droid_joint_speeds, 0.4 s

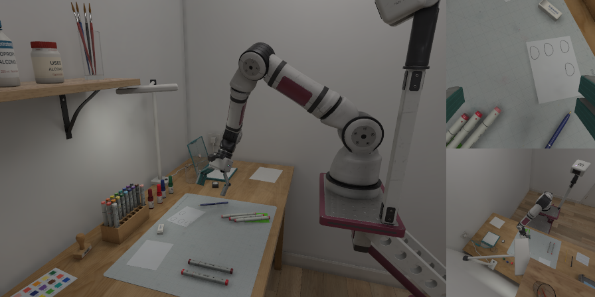R joints -5 52 -28 111 84 49 27, 742 -36 881, 25 42 -87, 91 -41 6, 120. Torso joints 476. Camera 361 958 1384, 30 -91 -29, -95 -31 0

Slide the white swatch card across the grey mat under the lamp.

done
